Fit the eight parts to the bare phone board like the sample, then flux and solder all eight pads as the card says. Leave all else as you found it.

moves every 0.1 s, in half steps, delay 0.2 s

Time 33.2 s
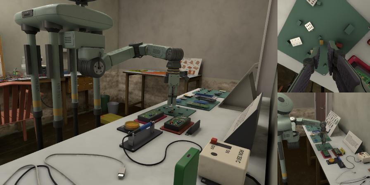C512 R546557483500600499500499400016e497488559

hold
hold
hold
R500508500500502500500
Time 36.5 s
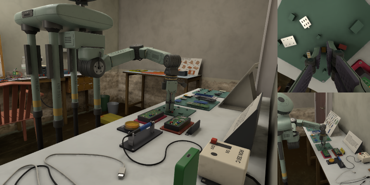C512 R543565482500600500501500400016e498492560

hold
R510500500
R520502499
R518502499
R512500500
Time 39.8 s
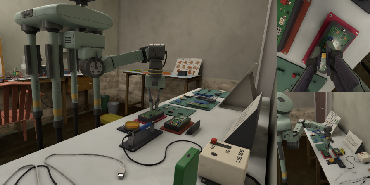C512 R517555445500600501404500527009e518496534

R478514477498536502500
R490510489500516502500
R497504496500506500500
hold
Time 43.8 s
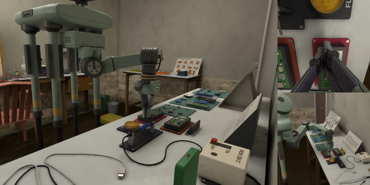C512 R512559437501600500420501560000e522500527

R502530498
R504504497500500500500
hold
hold
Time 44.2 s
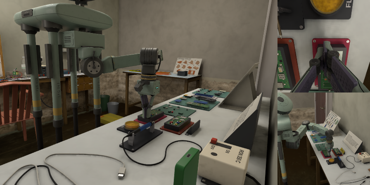C512 R512559437501600501420501560000e522500527

hold
hold
R500504500
R500504500500500500515
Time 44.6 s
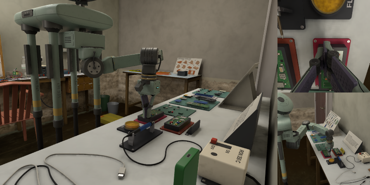C512 R512559437501600501420501560000e522500527

R500502500
R500500500500500502500
R502492502
R505482507
R520474521
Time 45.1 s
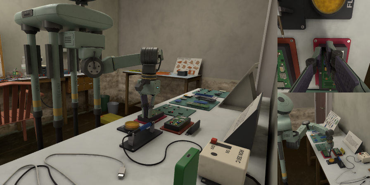C512 R512559437501600500420500560017e522500527

R540474536498502502500
R561482551
R570490558500502500500
R577498565
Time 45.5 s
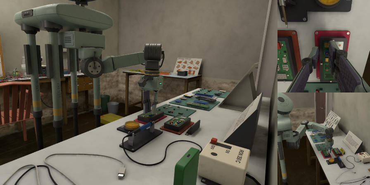C512 R518554443499600500420500561021e519499534

R580500568502502500500
R580500568500504500500
R580500568
R582500568
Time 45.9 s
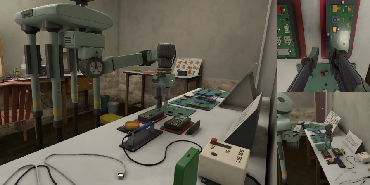C512 R534553456499600500421499562021e513501545

R582502568502502498500
R580502566
R577500565502502500500
R575502561500502500500
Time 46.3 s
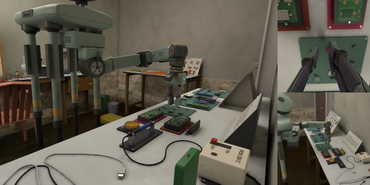C512 R548553469499600500422500563021e510503550

R568508556
R557516550502502498500
R545522539502502498500
R530526525
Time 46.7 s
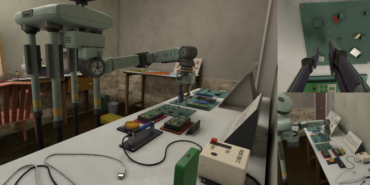C512 R565554483499600500423499564021e508505553

R519528515
R507522505
hold
hold
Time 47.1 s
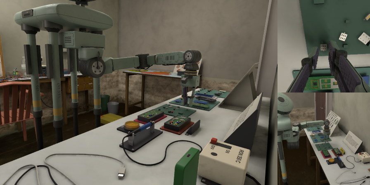C512 R571560488500600500424500565021e508507553

R500500500
hold
hold
hold
R500506500500502500500
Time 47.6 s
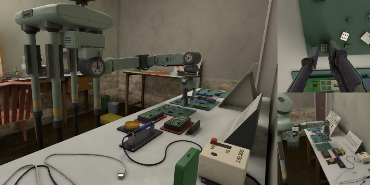C512 R571560489500600500424500565021e508507553

R498514500
R498518500498502500500
R500516500
R500512500
R500508500
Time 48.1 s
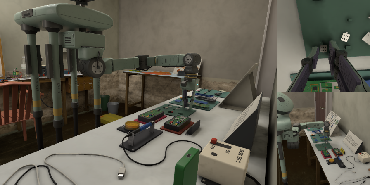C512 R570563489500600500425500566021e508509553

R500504500
hold
hold
R500500500500500500490
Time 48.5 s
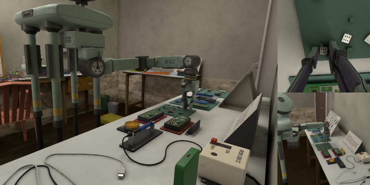C512 R570565489500600499425500566021e508510554

hold
hold
hold
hold
hold
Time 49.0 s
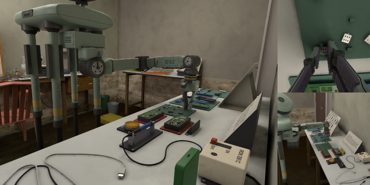C512 R570565489500600499425500566015e508510554

R500488500500500500496
R498474498
R488460490
R472456480
R450464464502498500500
R427478451e500494500
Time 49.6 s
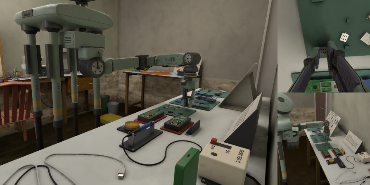C512 R570560488500600499425500566015e508507554

R418492442500496502500e502498498
R415498439e503496495
R411502437498496502500e507496491
R411500439e512498484
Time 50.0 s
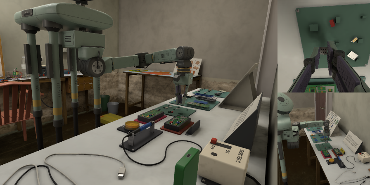C512 R556554478501600500423500564015e507505554

R411500437500496500500
R413500437
R422502446500498502500
R432506452498498502500
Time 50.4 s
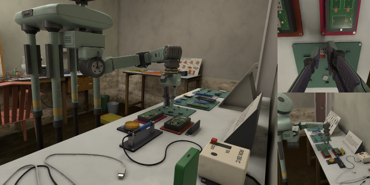C512 R536555463501600500422500562015e511502549

R450512464
R466516475
R484510490
R495504497500498500500
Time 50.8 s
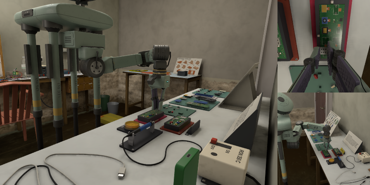C512 R523556454500600500421500561015e514502544

hold
hold
hold
R500504500
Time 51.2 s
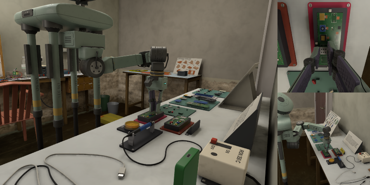C512 R522557453500600500420500560015e515502543

R498510500
R498512500
R500508500
R500506500
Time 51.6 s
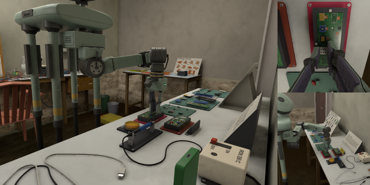C512 R522559453500600500420500560015e515503543

hold
hold
R500500500500500500510
R500500500500500500503
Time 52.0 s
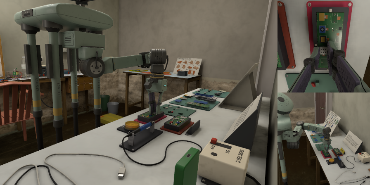C512 R522559453500600500420500560015e515503543

hold
hold
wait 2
R500494500
R500488500
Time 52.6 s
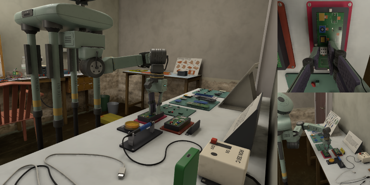C512 R522559453500600500420500560018e515503543

R500490500
hold
hold
R502500500500500500482
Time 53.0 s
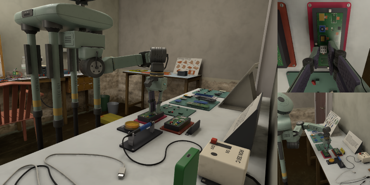C512 R522558453500600500420500560018e514502543

hold
R500500500
hold
hold
hold
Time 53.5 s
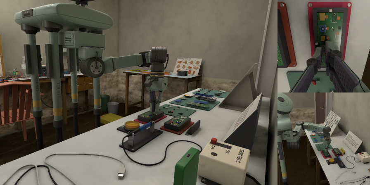C512 R522558453500600500420500560002e515502543

R500502500
R500506500
R500512500
R502516500
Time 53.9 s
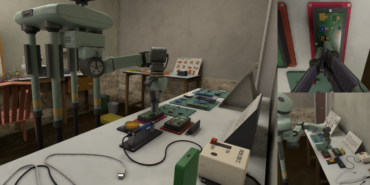C512 R522558453500600500420500560000e515502543

R502520500
R502526500
R502532500
R502536498
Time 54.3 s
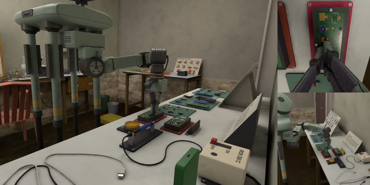C512 R522559453501600500420501560000e515503543

R502534500
R504504497
R504504497500500500500
hold
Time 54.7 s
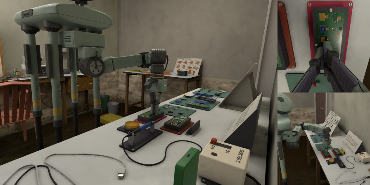C512 R522559453500600499420501561000e515503543

hold
hold
hold
R498502500
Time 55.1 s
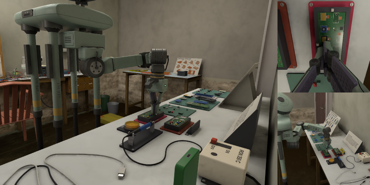C512 R522559453501600499420501561000e515503543

R498500502
R500500502500500502517
R500498500502500502500
R500492500
R505482505502496500500
R514474514500486500500
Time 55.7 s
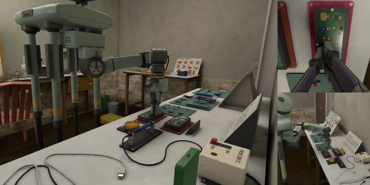C512 R522559453500600500420500560003e515503543

R534476533500468500500
R553482550500450500500
R569490566500438500500
R577496573500430500500
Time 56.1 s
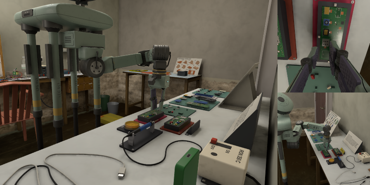C512 R526555456500600500414500551023e513500545

R579500576502426500500
R577502573502428500500
R577502573502428498500
R572504569500432498500
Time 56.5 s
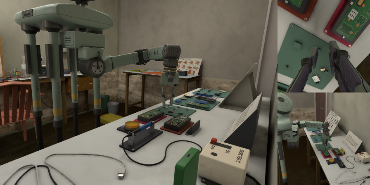C512 R541553471499600500400499505023e506499554

R560514559500444498500
R543524542502460500500
R526530524502476500500
R512528512500488498500
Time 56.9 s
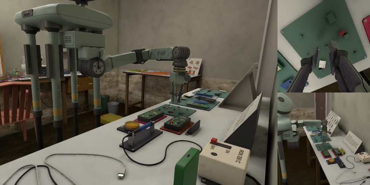C512 R556556487499600500411499455023e502499559

R503516504
R500504500
R500500498
hold
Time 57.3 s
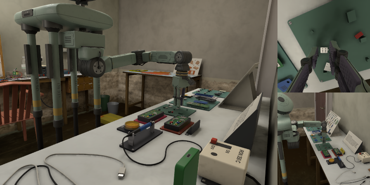C512 R559560489500600500415500447023e501500559

hold
R500508498
R500516498
R500520500
R500518500502500500500
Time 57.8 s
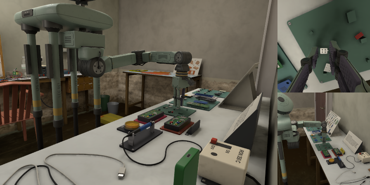C512 R559561489500600500415500448023e502501559

R500514500
R500508500
hold
R500502500
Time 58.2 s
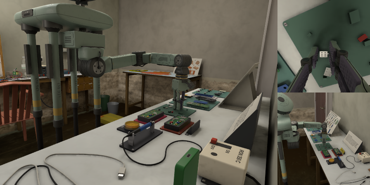C512 R559564489500600501415500448023e502502559

hold
R500500500500500500490
hold
hold
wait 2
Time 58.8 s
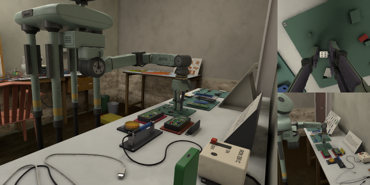C512 R559565489500600501415500448019e502502559

hold
R500488500500500500496
R498476498500504500500
R491464493500518500500
R480460487500534500500
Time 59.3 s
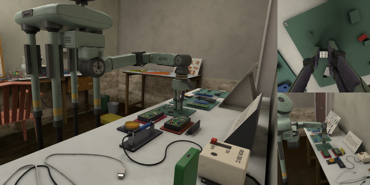C512 R558562489500600501414500449017e502501559

R468464477500558500500
R457476470500576502500e504504497
R452488467500588502500
R452496465500590502500
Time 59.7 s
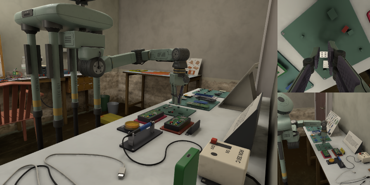C512 R552555485500600501401501484017e502499559

R452500465500588502500
R450500466498588502500
R450502466498590502500
R452502467500588502500
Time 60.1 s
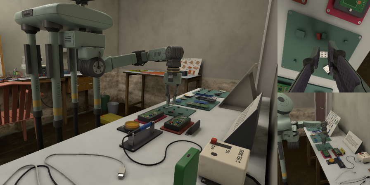C512 R544555478500600501408500540017e503501558

R452500465500588500500
R452500465500590500500
R452500467500588502500
R450500466500590502500
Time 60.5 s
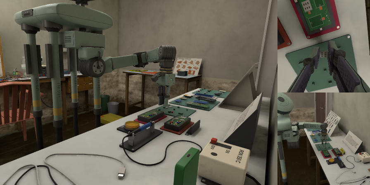C512 R532555470501600501457500590017e506504556

R450500467500590502500
R452502467500588502500
R454504469500584502500e517498479
R459508470498574500500e511482480
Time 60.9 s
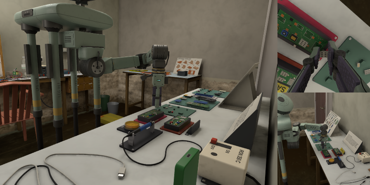C512 R523555464500600501512499599017e509506552

R468512479498558500500e508488485
R482514487500536502500
R493510495500516502500
R498504498
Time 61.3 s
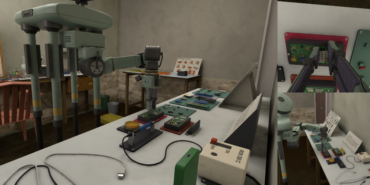C512 R515557458500600501559499581017e512505548

hold
hold
hold
R500504500
R500508498
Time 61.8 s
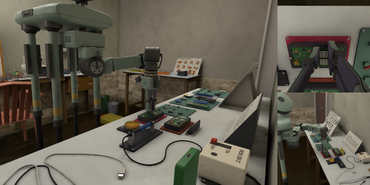C512 R515558458500600501560500580017e512506547

R500510498
R500510500
hold
R500502500
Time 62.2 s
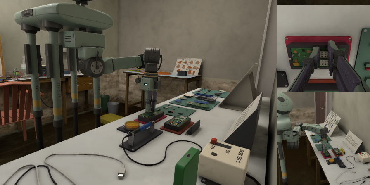C512 R515559458500600501560500580017e513506547

R500502500
R500502500500500500510
R500502500500500500503
hold
hold
